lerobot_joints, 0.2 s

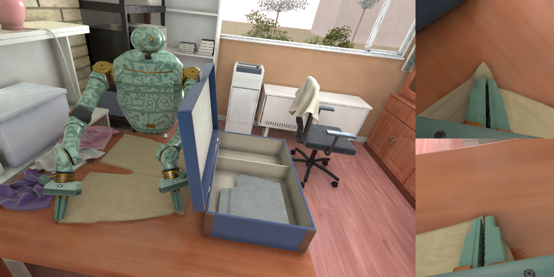R joints 74 12 -45 38 45 -62 -137, 787 -244 18, 62 -5 -79, -10 -100 -1, 4. L joints 70 -3 -27 39 22 -83 -109, 756 178 19, 51 22 -83, 42 -91 1, 2. Torso joints 241. Base. Camera 1355 179 709, -84 13 -52, 9 99 9
{"right_j1.pos": 73.7, "right_j2.pos": 12.4, "right_j3.pos": -45.0, "right_j4.pos": 38.5, "right_j5.pos": 45.3, "right_j6.pos": -62.4, "right_j7.pos": -137.0, "right_grip.pos": 3, "left_j1.pos": 70.5, "left_j2.pos": -2.5, "left_j3.pos": -27.2, "left_j4.pos": 38.9, "left_j5.pos": 21.9, "left_j6.pos": -82.6, "left_j7.pos": -109.3, "left_grip.pos": 1, "t1.pos": 240.8, "forward.pos": 0.0, "left.pos": 0.0, "turn_left.pos": 0.0}

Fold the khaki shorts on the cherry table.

{"right_j1.pos": 73.0, "right_j2.pos": 13.7, "right_j3.pos": -44.6, "right_j4.pos": 42.9, "right_j5.pos": 45.6, "right_j6.pos": -66.3, "right_j7.pos": -134.5, "right_grip.pos": 0, "left_j1.pos": 69.9, "left_j2.pos": -2.3, "left_j3.pos": -26.5, "left_j4.pos": 41.4, "left_j5.pos": 22.5, "left_j6.pos": -85.3, "left_j7.pos": -108.9, "left_grip.pos": 1, "t1.pos": 240.4, "forward.pos": 0.1, "left.pos": -0.1, "turn_left.pos": 0.0}
